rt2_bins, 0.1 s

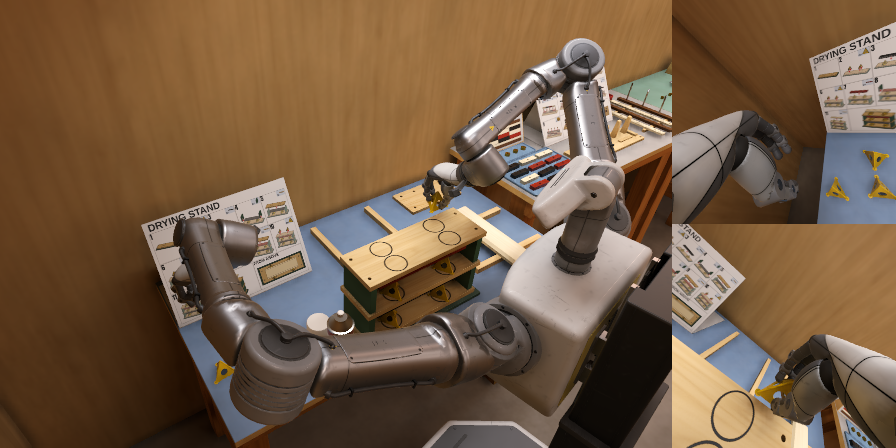R 474 -180 286, 16 -13 -98, 97 -17 18, 23, tips 15 31 134, 25 70 135, 6 69 135, -11 45 65. L 598 471 283, 0 -1 -100, -88 -48 0, 39, tips 14 -23 134, 26 -78 135, 7 -79 135, -10 -43 71. Base. Camera -141 785 1085, 57 -54 -62, -70 -72 -1

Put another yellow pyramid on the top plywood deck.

0 122 137 122 128 128 127 236 128 128 128 128 128 128 128 128 128 128 128 128 128 128 128 128 128 128 159 128 128 128 128 128 128 128 128 128 128 128 128 128 128 128
